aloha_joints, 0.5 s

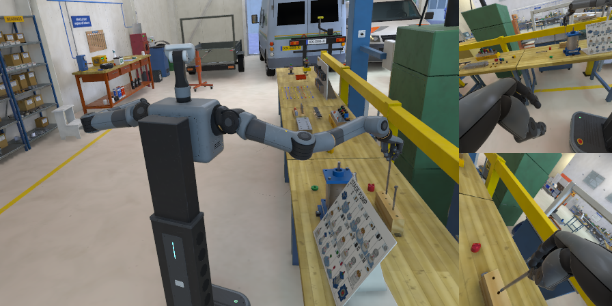R joints -12 73 23 69 63 -51 11, 417 -816 287, 8 -7 -99, 78 -62 10, 2, tips 17 37 123, 24 54 124, 6 56 124, -13 41 58. L joints -39 77 34 118 124 -77 -37, 335 380 283, -33 -27 -91, -65 76 0, 15, tips 17 -24 124, 25 -69 125, 6 -44 75, -13 -40 67. Torso joints 803. Base. Camera -1135 -792 933, 83 41 -38, 42 -90 -7
[-0.680, 1.336, 0.597, 2.057, 2.163, -1.342, -0.641, 0.16, 0.017, -0.024, 0.124, 0.025, -0.069, 0.125, 0.006, -0.044, 0.075, -0.013, -0.040, 0.067, -0.211, 1.269, 0.394, 1.208, 1.097, -0.895, 0.195, 0.02, 0.017, 0.037, 0.123, 0.024, 0.054, 0.124, 0.006, 0.056, 0.124, -0.013, 0.041, 0.058, 0.803, 0.000, 0.000, 0.000]

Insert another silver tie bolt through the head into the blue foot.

[-0.680, 1.335, 0.596, 2.056, 2.163, -1.342, -0.642, 0.16, 0.017, -0.024, 0.124, 0.025, -0.069, 0.125, 0.006, -0.043, 0.075, -0.013, -0.040, 0.067, -0.232, 1.329, 0.473, 1.235, 1.129, -0.984, 0.198, 0.00, 0.021, 0.064, 0.110, 0.023, 0.040, 0.117, 0.006, 0.042, 0.116, -0.013, 0.042, 0.057, 0.803, 0.000, 0.000, 0.000]
